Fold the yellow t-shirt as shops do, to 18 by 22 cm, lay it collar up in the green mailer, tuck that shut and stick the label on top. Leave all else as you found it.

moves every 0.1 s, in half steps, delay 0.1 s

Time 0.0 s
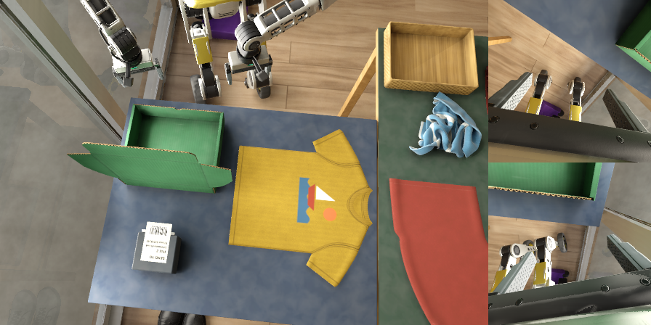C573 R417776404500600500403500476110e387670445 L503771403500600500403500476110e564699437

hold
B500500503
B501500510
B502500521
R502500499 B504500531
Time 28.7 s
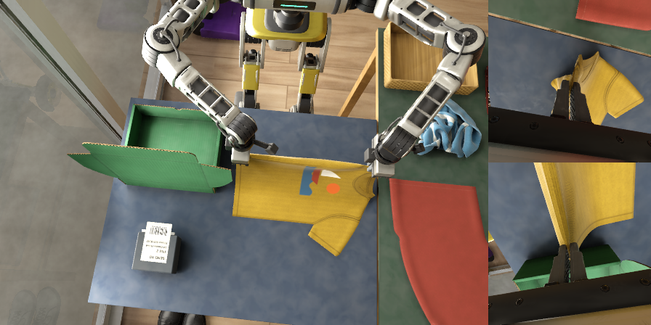C573 R498771338500600500491500400004e448706388 L594771330500600500491500400004e635704387

R500462500e504478505 L500462500
R499472498e503484503 L500472500
R500482500 L500480500
R500490500
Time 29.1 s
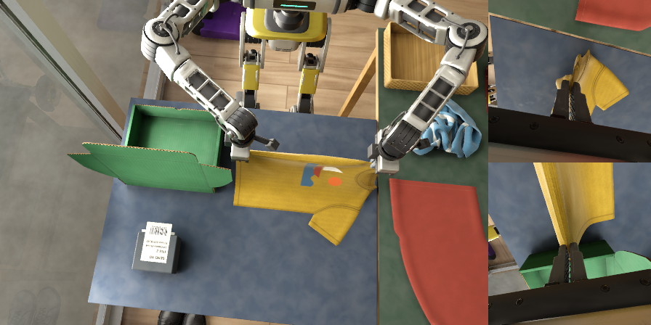C573 R498764338500600501491501400004e448702389 L594764330501600500491500400004e635701388

hold
L500500500
hold
hold
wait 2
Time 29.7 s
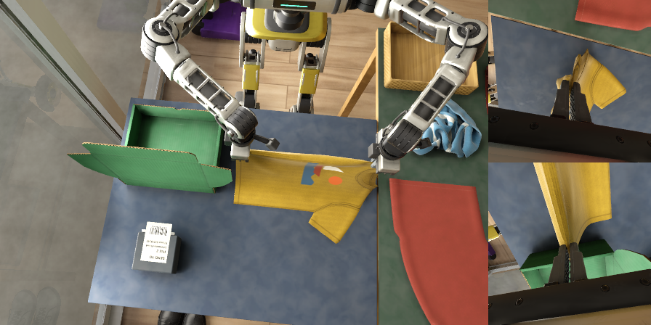C573 R498763338500600501491501400004e448701389 L593763330501600500491500400004e634700388

hold
R499500492496500501500 L499500492498500501500
R498498482492500501500 L500500481492500501500
R497498473487500500500 L499498473485500501500
R496498470484500502500 L498498471482500502500
R496498472477500502500 L498498471478500503500
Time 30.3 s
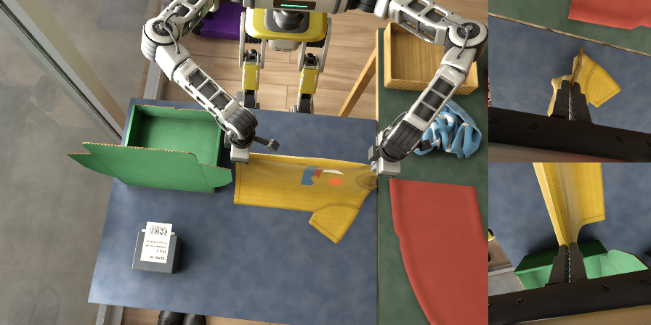C573 R498763335499600495491495401004e448701389 L593763326500600495491495401004e634701388

R498498475473500503500 L498498475475500502500
R498498482473500503500 L498498482473500503500
R498500488473500503500 L500500487473500503500
R498500494475500500500e484486514 L502500493475500502500
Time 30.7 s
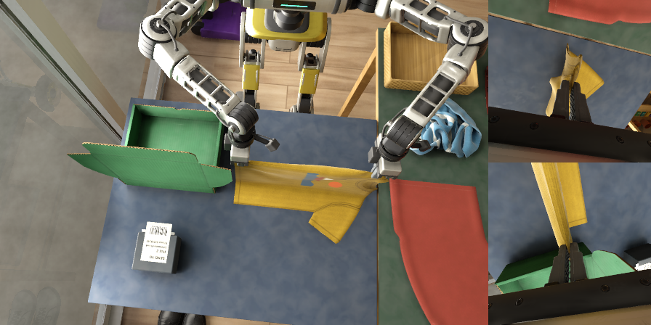C573 R497763330498598478491478403004e446700391 L593763321498597478491478403004e637701390

R500500500477500502500 L500500500477500502500
R501508515484500502500 L501508515482500502500
R504518528488500502500 L501518527488500502500
R503524539492500501500 L505524539494500500500
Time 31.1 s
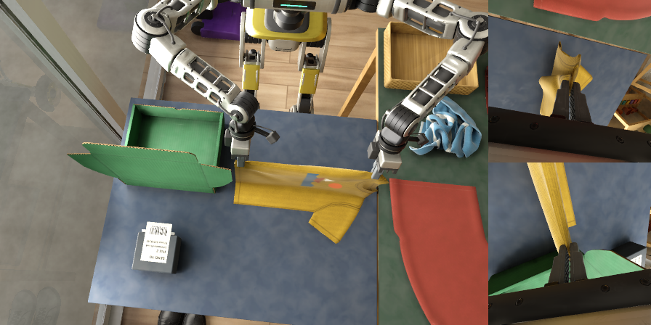C573 R497763330497593462492462408004e443698393 L593763321497592462491462408004e643702395

R503528544496500499500 L504528543496500499500
R503528544 L504528543
R501526540 L504526541498500501500e518508521
R503526539500500500500 L503524539
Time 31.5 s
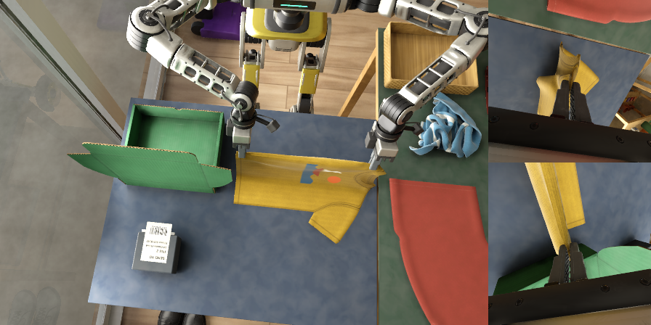C573 R498769339496591458492458409004e440699395 L594769330496591458492458410004e648705400

R503526539e497500503 L503524539
R503524539 L504526537
R504524537 L504526537
R502528537 L502526537e517524517
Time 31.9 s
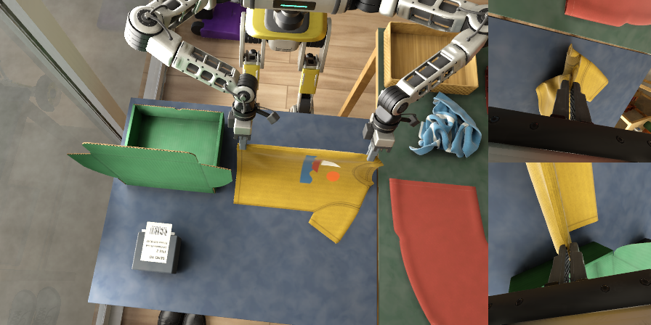C573 R499774347496591458492458410004e438699396 L594774338496591458492458410004e652707405

R502528537 L502528537e517528517
R504528537 L504528537
R504528535 L504528535
R504528535 L504530535
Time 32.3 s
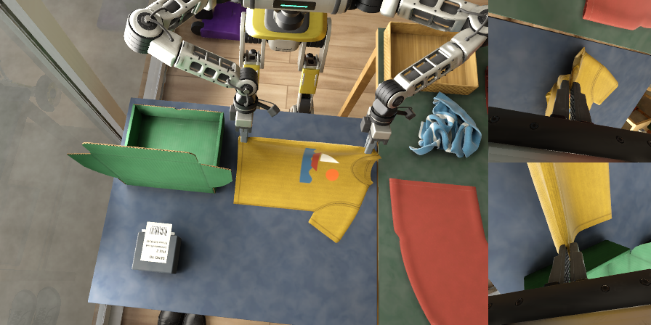C573 R499780355496591458491458410004e438701396 L595780346496591458492458410004e655712408

R502528535 L502530535
R502530535 L504530535e513528519
R504532535 L504530535e510526518
R505532532 L503532533
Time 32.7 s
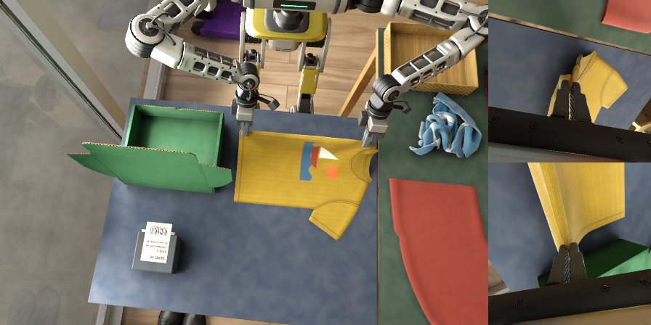C573 R500787363496591458492458410004e438706394 L596787354496591458492458410004e658718413

R503532533 L502532531
R500532532 L502532531
R503532533 L503532533e510522516
R503532533 L503532533
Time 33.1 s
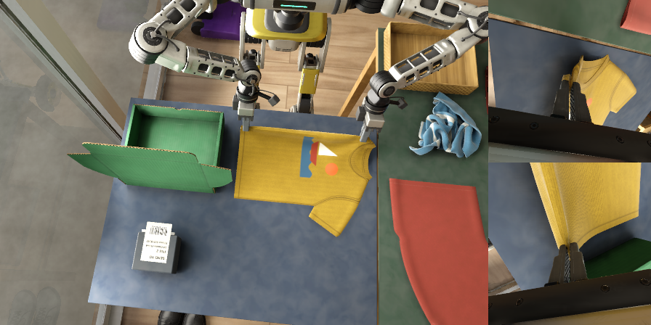C573 R501793369496591458491458410004e439709392 L596793360496591458492458410004e659720415

R503532533 L503532533
R502528529e511518490 L504528528
R502524525 L502524525
R500518519 L503520520
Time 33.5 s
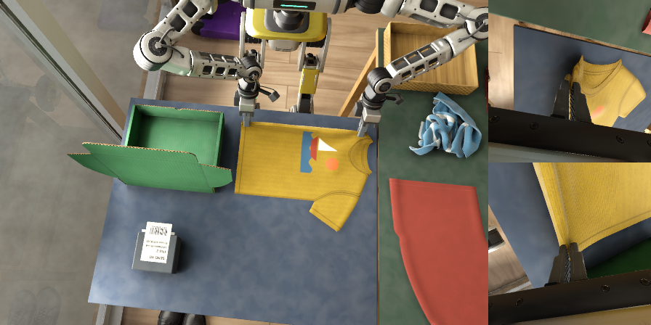C573 R502800376496591458491458410004e441714390 L597800367496591458492458410004e660724418

R501514515 L503514514e501512510
L501506508e503510508
Le501504504
hold
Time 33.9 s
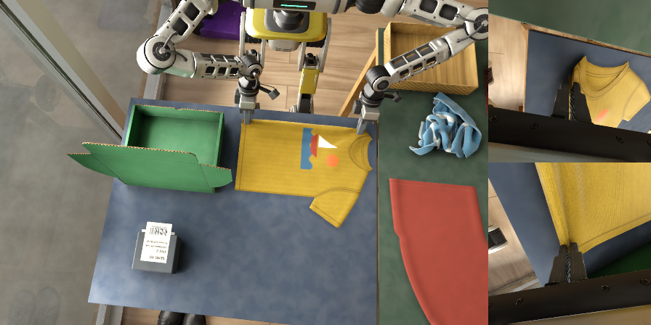C573 R502803379496591458491458410004e442717389 L597803370496591458492458410004e661726419

hold
R499500503 L501500502502500499500
R500500506503500501500 L501498504
R499498509504500501500 L502496506504500499500
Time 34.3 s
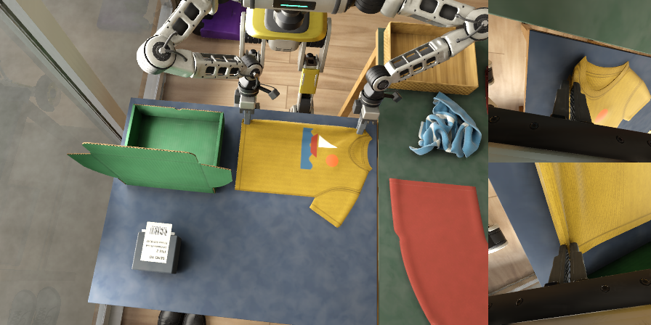C573 R502802379496591458492458410004e442717389 L597803370496591459492458409004e661726419

R500498511506500500500 L503498509506500500500
R500498513508502499500 L504498511508500499500
R501498515508502499500 L502498512508500499500
R501500515508500499500 L503500514508500499500
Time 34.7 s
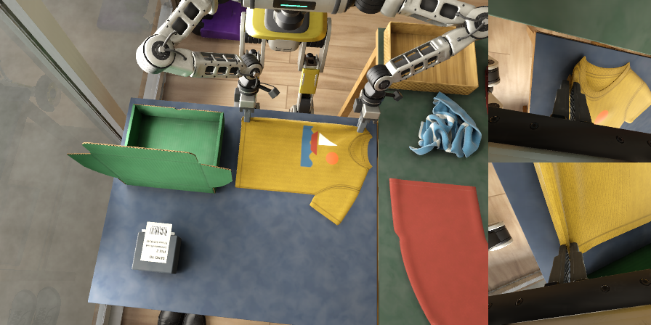C573 R502802381496593462491462408004e442716389 L598802372496593462491462408004e661725420

R501502515508500499500 L503502516508500499500
R501502515508500499500 L503502514508500499500
R500502513508500499500 L501502510508498499500
R501502508506500500500 L501504508
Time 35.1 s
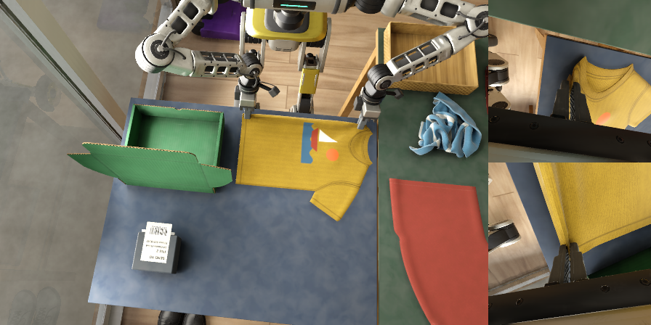C573 R502802384497595468491468406004e441716390 L598802375497595468491468406004e661725421

R500502506 L500504506504500499500
hold
hold
R500502500
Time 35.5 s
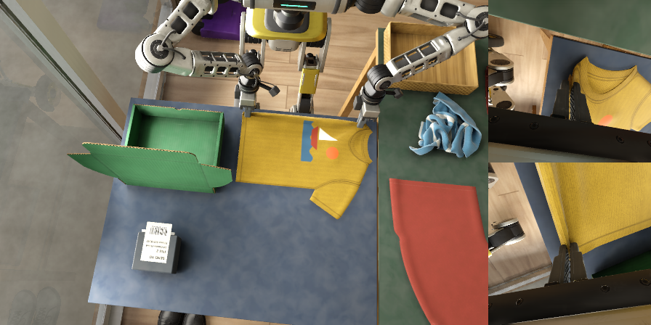C573 R502803386497596471491470405004e441716390 L598803376497596471492471405004e661725420

hold
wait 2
R500498500500500500510 L501498502500500500510
R500498500500500500522 L501498502500500500522
R500498500
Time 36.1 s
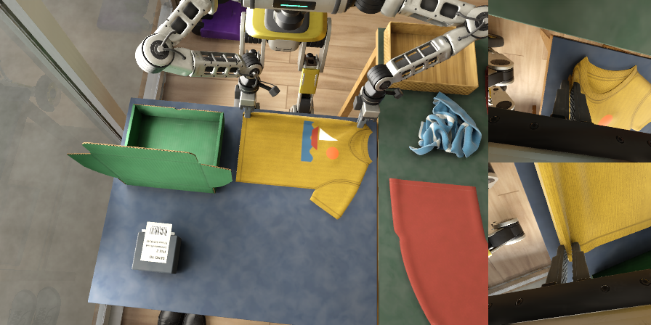C573 R502803386497596471491470405014e441716390 L598803376497596471491471405014e661725420

R500498500500500500510 L500498500500500500510
hold
R500498500 L500496500
L500498500
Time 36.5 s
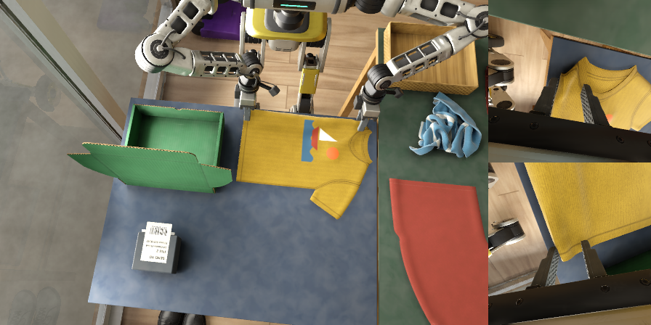C573 R502802386497596471491470405036e441716390 L598802377497596471491471405036e661725421

R500498500
hold
hold
R501490502502500499503 L501490502502500499503
R499478504506500500508 L499478504504500499508
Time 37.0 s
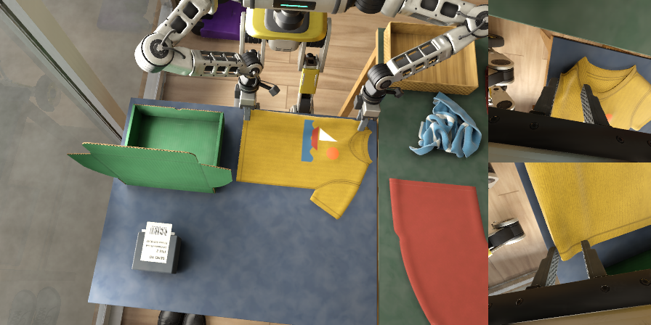C573 R502802386497596471491470405036e441716390 L598802377497596471492471405036e661725421

R501468504508498499500 L499468504506500500500
R501464497510498499500 L500466500509502501500
R498468484510500499500 L498468484510502499500
R497474467511500500500 L497474467512500498500
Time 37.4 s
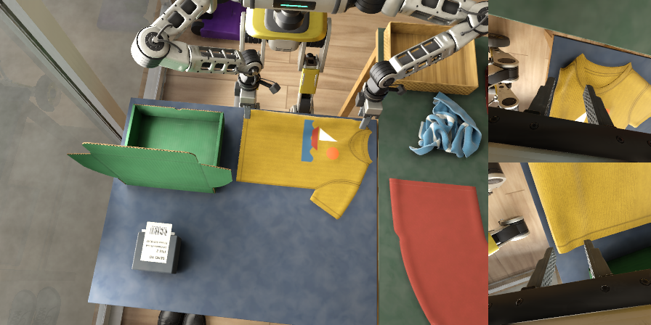C573 R502796386498597476492476403044e439711392 L598796377497597475491475404044e662724422

R497480448511500500500 L494480447512500498500
R498484433510500499500e498486505 L491484433511500500500
R497490425510500499500e504492499 L491488427510500499500
R495494425510500499500e509500495 L491492427510500499500
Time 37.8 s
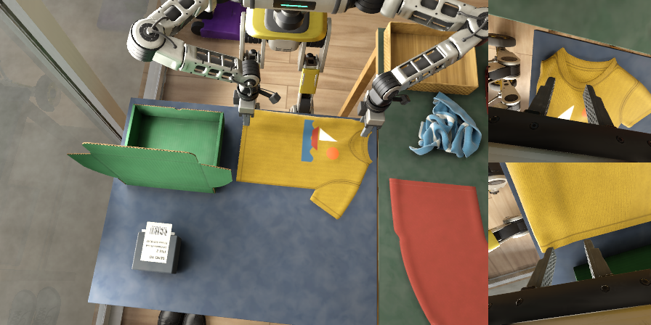C573 R502791376498599483491483402044e438707394 L597791367498599484491483402044e658721413

R496500429510500499500e511508490 L493500431510500499500e464486445
R495506432510500499500e516514486 L493506432508500499500
R495512432510500499500e521518482 L493510431508500499500
R496518434510500499500 L494518434510500499500
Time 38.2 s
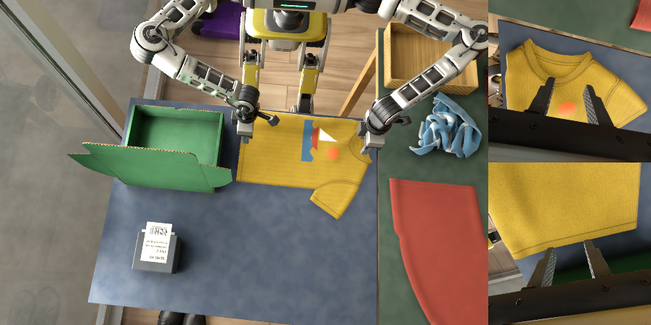C573 R501791361499600492491492401044e440708392 L595791352499600491490491401044e651718400

R497522442508500499500 L494522441510500499500
R496526453508500499500 L496526453508500499500
R499530466506500500500 L497530467506500500500
R499534479 L499534479
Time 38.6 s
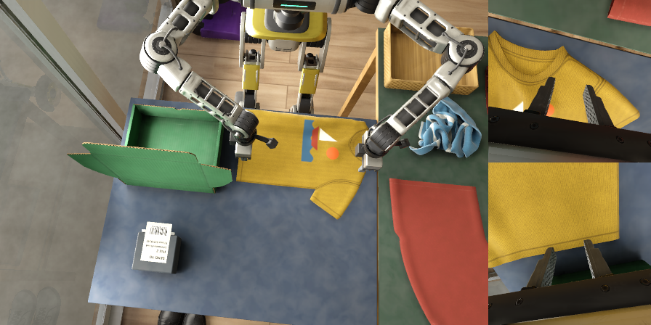C573 R500796348500600499491499400044e445714388 L594795339500600499490499400044e642720390

R499532490 L499532490
R499526496 L499526496
R501514497 L499514498
R500506500 L502504499
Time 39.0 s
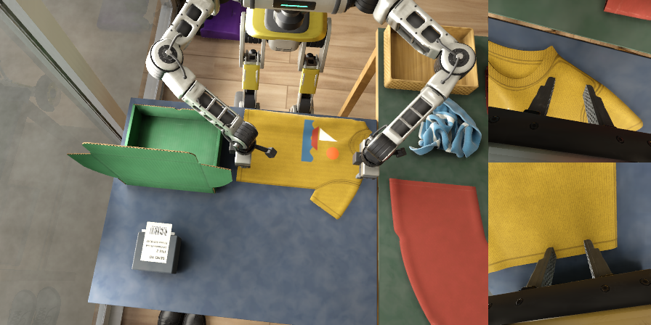C573 R500802345500600500491500400044e448718386 L594802337500600500490500400044e639723388

hold
hold
L500500500
R500506500 L499506498
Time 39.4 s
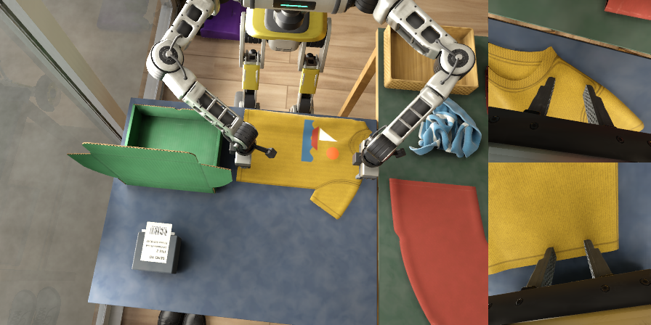C573 R500803345500600500491500400044e448719386 L594803337500600500490500400044e639723388

R501512502 L499512498
R501516502 L499516498
R501516502 L499516498
R501514502 L499510498
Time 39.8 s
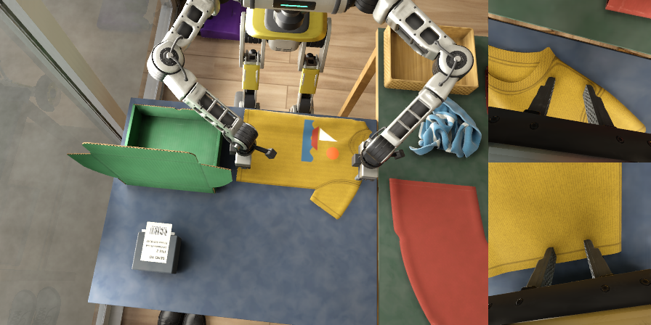C573 R500805346500600500491500400044e448720386 L594805336500600500490500400044e638724387

R501512502
L500506500
R501510502 L500506500
R501508502 L500508500
R501508502502500499494 L500508500500500500494
R501508504 L501506502
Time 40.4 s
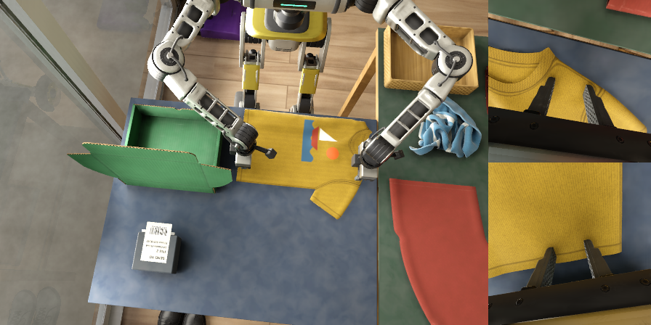C573 R500805346500600500491500400042e448720386 L594805336500600500490500400044e638725387

R499506504500500500496 L501506504500500500495
R500508506 L501506504
R499508509500500500495 L502506506500500500496
L501506508
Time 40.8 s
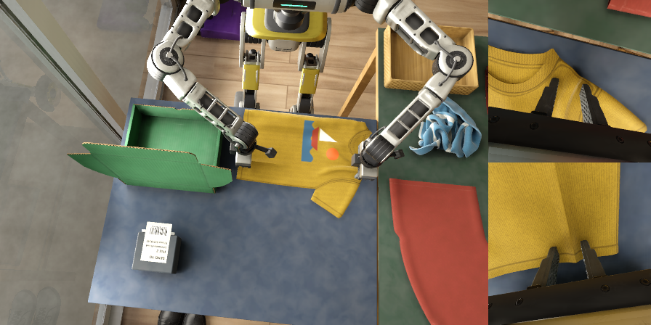C573 R500805346500600500491500400030e448720386 L594805337500600500490500400030e638725387

R499508509503500501496 L501506508502500499495
R499508509 L503508508
R501508508502500499495 L503508508500498500496
R501508508
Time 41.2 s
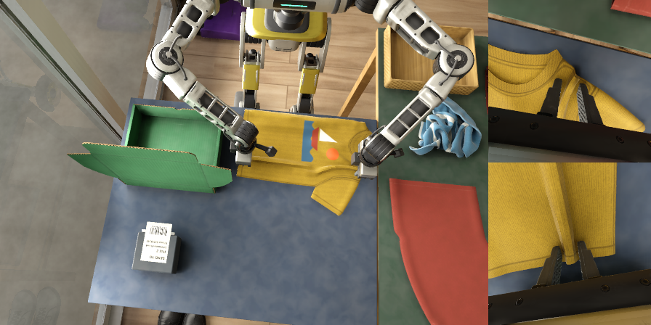C573 R500805348500600500491500400021e447720386 L594805338500600500490500400021e639725388

R501508508500500500496 L503508508502500499495
R499508509 L501508510
R499508509503500501495 L501506510502500499495
R499508509 L503508509
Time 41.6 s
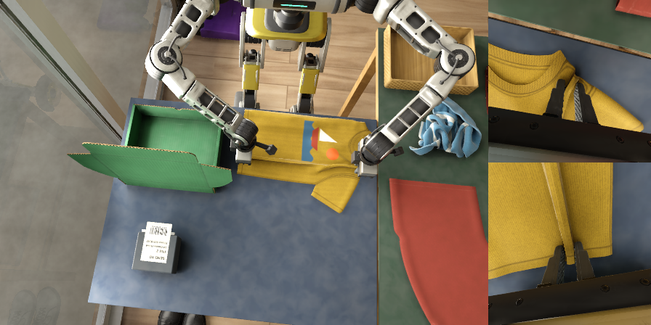C573 R500805349500600499491499400013e447720386 L594805339500600499491499400012e640724388

R499508509503500501496 L502508506500500500497
R500508511 L503508508
R499508509502500499497 L503508509502500499497
R499506509 L503508509
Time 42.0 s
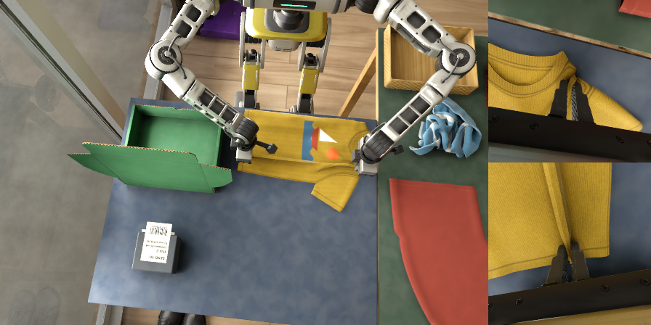C573 R500805350500600500491500400004e447720387 L594805340500600499491499400004e640724389

R499508509 L503508508
hold
L502506506
R499508503501500502490
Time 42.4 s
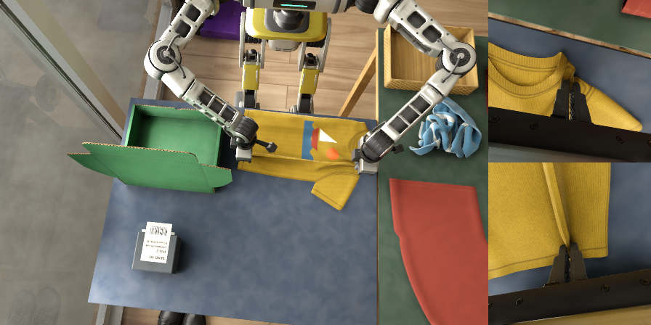C573 R500805350500600500491500400004e446720387 L594805340500600499490499400004e641724389

L501508504
hold
hold
hold
L501506504
hold
hold
hold
hold
hold
L501508504
hold
hold
hold
L501506504
hold
hold
hold
L501508504
hold
hold
hold
L501506504
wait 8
L503508503
hold
L501506504
hold
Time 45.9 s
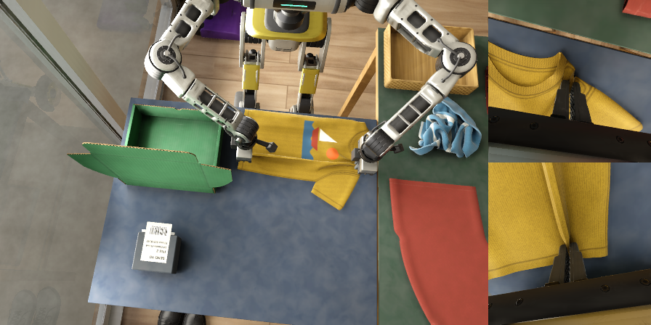C573 R500805350500600499491499400003e446720387 L594805341500600499491499400004e641724389

hold
hold
L503508501
hold
hold
hold
R499510503
hold
R499508503
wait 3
L501506504
hold
hold
R498504505502500499500 L503502503
R498498505504502499500 L503496503504500499500
R496488508 L502486506504500501500
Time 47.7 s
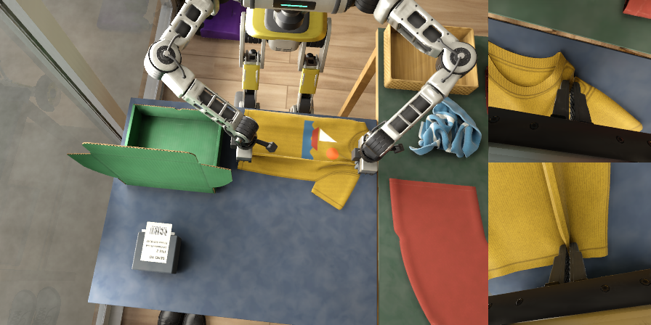C573 R500805351500600500491500400003e446720387 L594805341500600500491500400004e641724390

R498478507504500501500 L500476506504500501500
R499468509506500500500 L503468509506500500500
R499466509506500500500 L501466510506500500500
R500466511506500498500 L501466510506500498500
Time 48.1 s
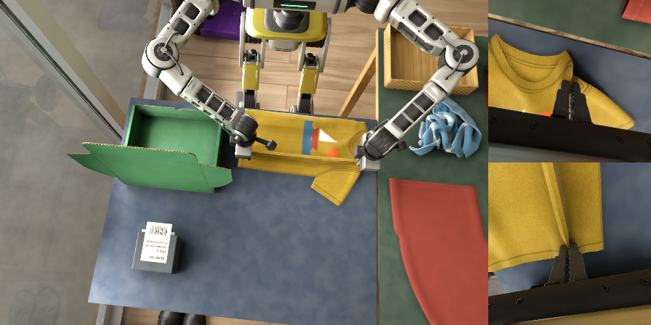C573 R500800352500600504490504401003e445718388 L595800343500600504491504401004e642723390

R500468513506500500500 L502468512506500498500
R500470513506500500500 L502470512506500500500
R502474512 L502476512506500500500
R501480510504500499500 L501480510
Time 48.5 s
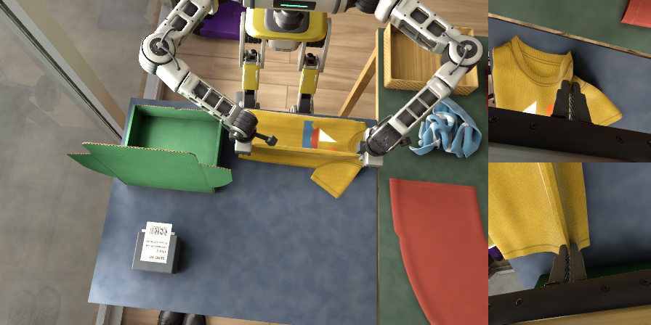C573 R500793355501600508491508401003e443715389 L595793345500600508491508401004e643720391

R500488506 L500486506502500499500
R499494504 L499494504
hold
R500500500
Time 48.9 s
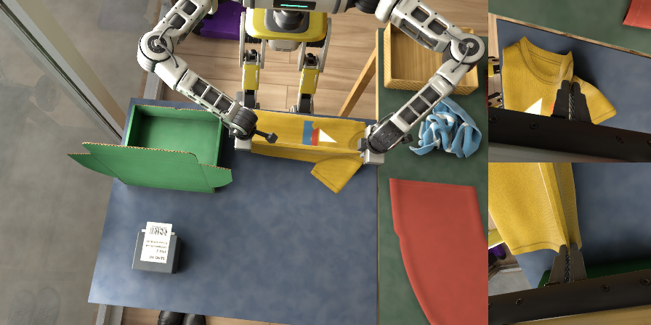C573 R500791356502600509491509401003e442714389 L595791346501600509490509401004e643719392

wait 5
R501494502503500501500 L501494502502500499500
R500488506 L502486506
R501478510504500501500 L501478510504500499500
R502472516506500500500e498480505 L502472516506498500500
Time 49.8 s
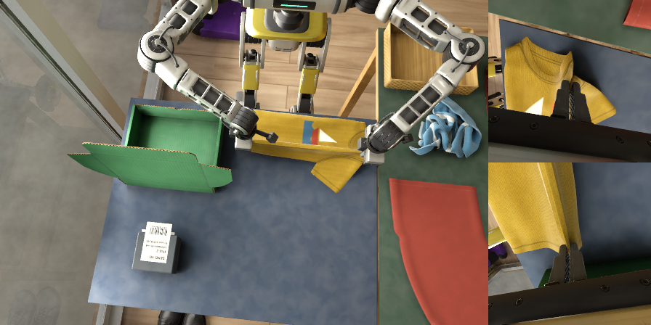C573 R500790357501599510491510401003e442713389 L595789347501599510490510401004e643718392

R501466521506500500500 L503466520506498500500
R502464523506500500500 L504464524506500500500
R502464525508500499500 L503464527508500499500
R504466528509500501500 L502466529508500499500
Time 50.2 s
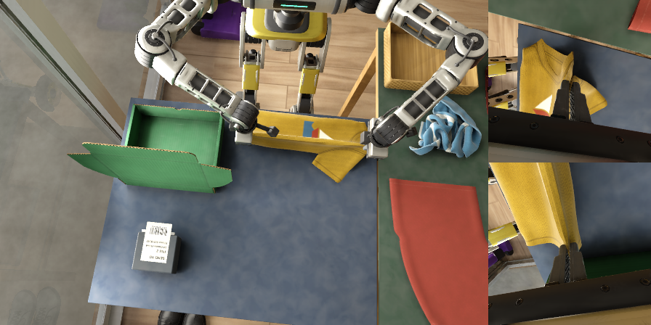C573 R501783361501599514490514401003e441709391 L596783351501599514491514401004e645716394

R504466528508500499500 L504468528508500499500
R502468531508500499500 L502470531508500499500
R500470532510500499500 L502470531510500499500
R504472535510498499500 L503470533510500499500e506482511
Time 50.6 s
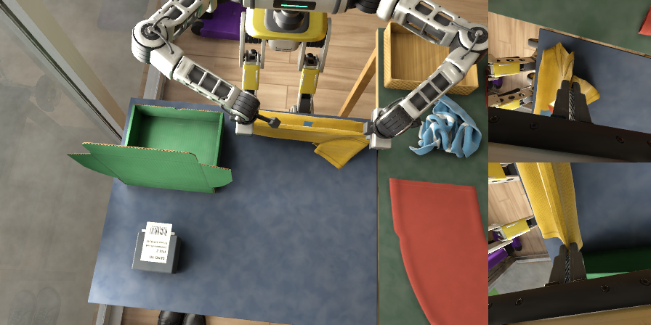C573 R501776367502598520490520402003e440707392 L596776357501598520491520402004e647714396

R504474537509500501500 L504472537510500499500e509484514
R503476539509500501500 L503476539510500499500
R503478539510500499500 L503480539510500499500
R503482539510500499500e494488508 L503482539510500499500
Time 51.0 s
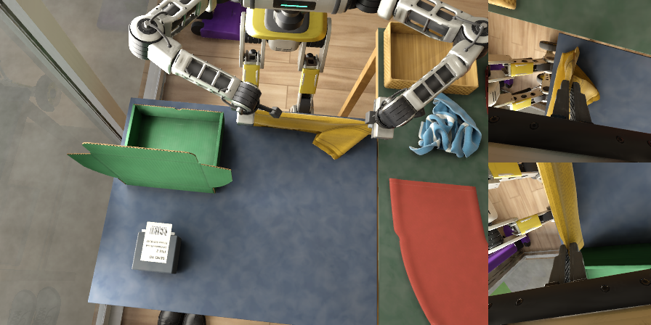C573 R502770375502597526491526404003e439704394 L597770365502596527491527404004e649712399

R504484541510500499500 L504482541508500499500
R504486541510500499500 L504486541508500499500
R503488539510500499500 L503490539510500499500
R503492533508500499500 L503492533508500499500
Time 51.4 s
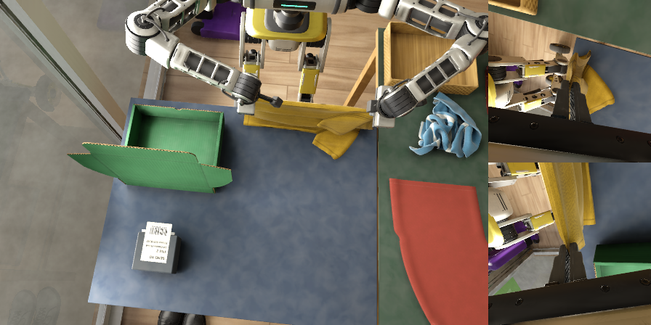C573 R503766383503594533491533406003e437703396 L598766374503595532492533406004e651712402

R503494527506500500500 L503494527506500500500
R502496518504500501500 L502496518504500501500
R501498510 L501498508
L499500503502500499500
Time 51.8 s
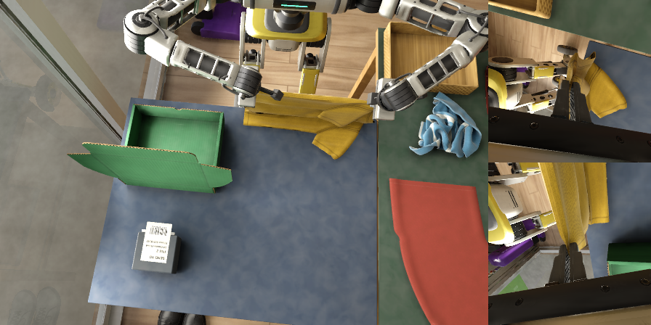C573 R503765389503593537491537408003e436703396 L598765379503593537492537407004e653712404

hold
hold
hold
hold
